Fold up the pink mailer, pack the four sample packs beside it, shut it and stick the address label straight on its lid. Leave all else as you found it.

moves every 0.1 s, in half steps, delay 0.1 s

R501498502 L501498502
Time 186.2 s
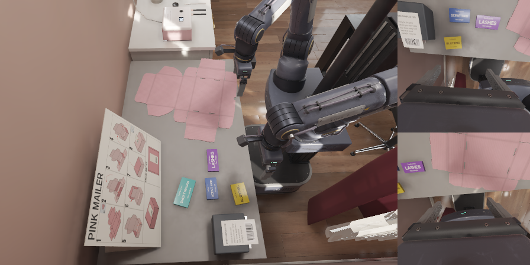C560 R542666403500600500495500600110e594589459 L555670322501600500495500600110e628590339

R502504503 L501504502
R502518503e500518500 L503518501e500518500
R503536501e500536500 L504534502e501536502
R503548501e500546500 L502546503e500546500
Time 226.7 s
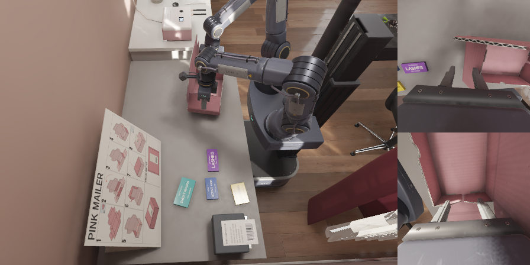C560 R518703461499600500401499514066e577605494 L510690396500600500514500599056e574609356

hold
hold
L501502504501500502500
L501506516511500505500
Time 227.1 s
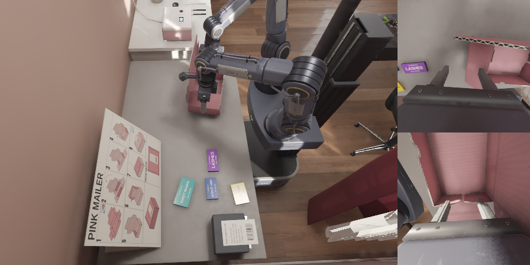C560 R518703461499600500401499514066e577605494 L510690397500600500514500599072e574609356

L502512530523500508500
L501518540530500508500
L502524545533502506500
L500532539538502503500
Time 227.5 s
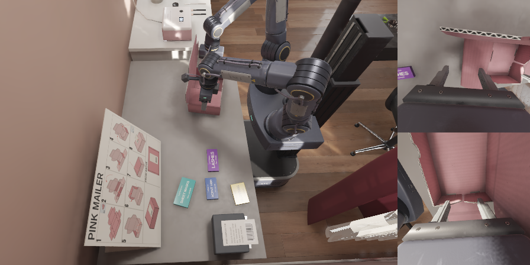C560 R518703461499600500401499514066e577605494 L511694404495598520514481597072e576609353

L497536531541500503500
L493536522530498508500
L493530517514498512467
L495518511504500509500
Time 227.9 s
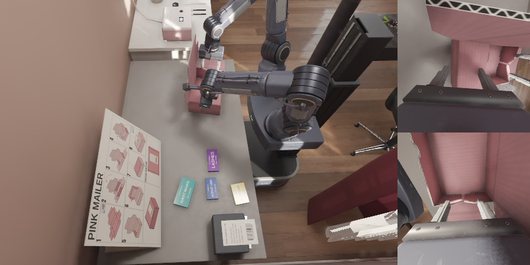C560 R518703461499600500401499514066e577605494 L510701409489591540516462591072e575611350

hold
hold
hold
hold
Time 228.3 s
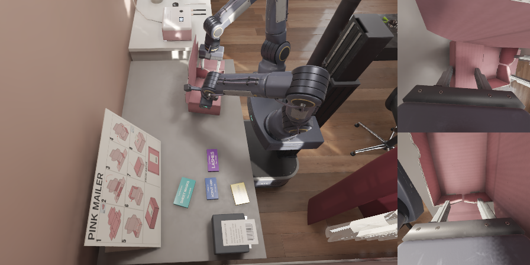C560 R518703461499600500401499514066e577605494 L509702409488591540516462591040e575611350

L501500504
hold
L501502504497498502500
L495510506479494515500
L490520507461492527500
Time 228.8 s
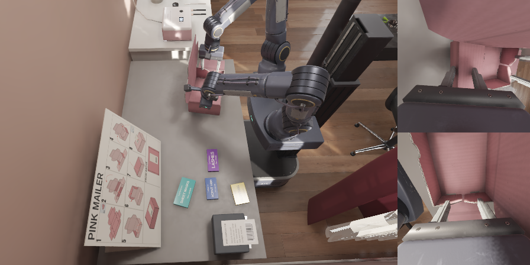C560 R518703461499600501401499514066e577605494 L509703409484593534516468593039e576610352

L487528509452490536500
L489536508457490537500
L490538507476494532500
R500518500 L496536505493498525490
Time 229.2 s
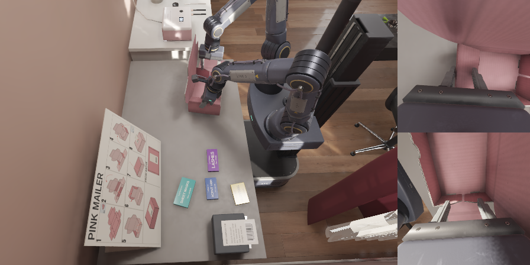C560 R518703461499600500401499514066e577605494 L507707410462592507514499599040e576607364

R500512500500500500500 L499530498501500516490
R500506500 L500524493504500512476
R500502500 L498516487502500510500
R500496500 L500510486501500509470
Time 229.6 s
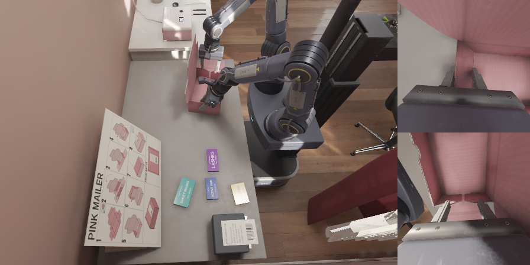C560 R518703461500600500401500514065e577606494 L507713409451587507514500599039e577606368

L501506487
R503498501500500500500 L501506487498500501465
hold
L502504499500500500500
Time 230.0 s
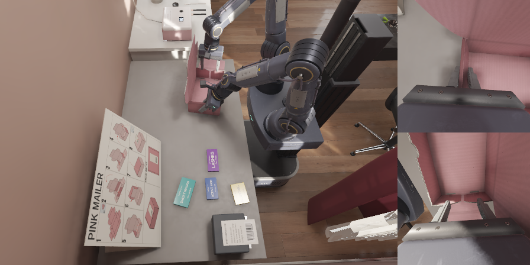C560 R517703461500600500401500514064e577605494 L506714406449586507514500599010e577606368

hold
hold
hold
hold
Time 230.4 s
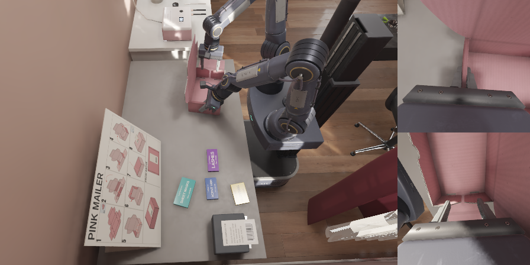C560 R517703461500600500401500514064e577605494 L506714406449586507514500599009e577606368

R504498499
hold
hold
hold
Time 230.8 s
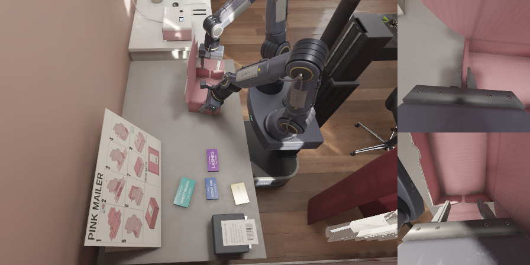C560 R518702461500600500401500514064e578605494 L506714406449586507514500599008e577606368

L501502502500500500507
L501508502
L501514502
L501520502
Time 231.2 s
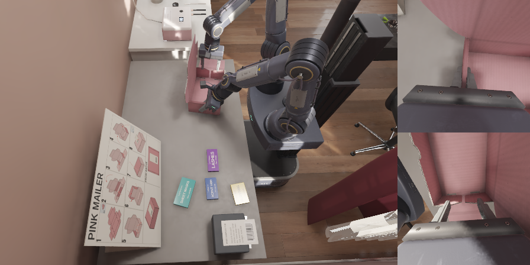C560 R518702461500600500401500514064e578605494 L506714406448585507514500599009e577606369

L501522502
L501522502
L501522502
L501526502
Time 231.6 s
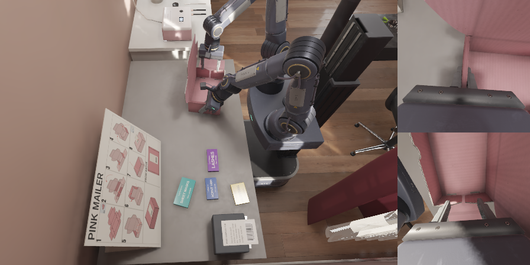C560 R518702461500600500401500514064e577605494 L506716406449586506514501599009e575606371

L501526502500500500507
L499520498501498504500
hold
hold
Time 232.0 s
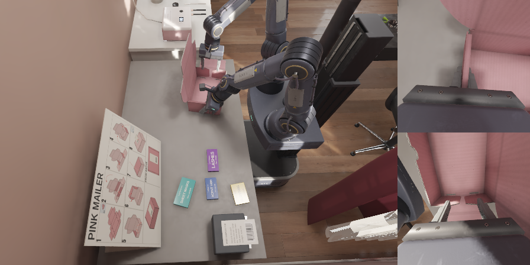C560 R518702461500600500401500514064e577605494 L507718407451587508513499599010e574607370

hold
hold
R502478499 L499506498498502504490
R505454504500502500460 L500494500498500501500
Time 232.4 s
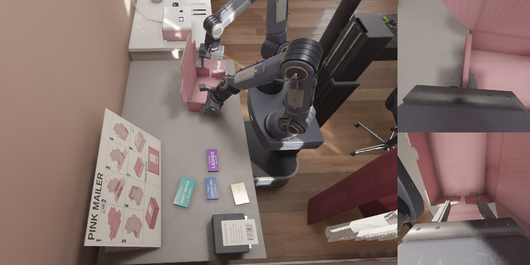C560 R518702461500600500401500514064e578605494 L507718407451587508513498599010e574607369

R516444520500512500460 L501492502
R526450538500528500460 L499492498502498506500
R524472542500550500500 L497496478504500502500
R516494537500570500460 L492496454506500501500
